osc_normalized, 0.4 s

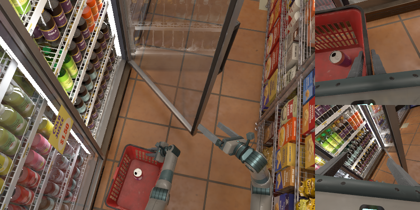R 652 25 934, 58 72 -38, 43 -67 -60, 128. L 671 337 191, 7 64 -77, 99 -10 0, 25. Camera 139 162 2247, 40 8 -91, 20 -98 0

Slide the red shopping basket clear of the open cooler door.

[0.000, -0.001, 0.000, 0.000, 0.000, 0.000, -1.00, 0.002, -0.001, 0.001, 0.002, 0.006, 0.003, 1.00]
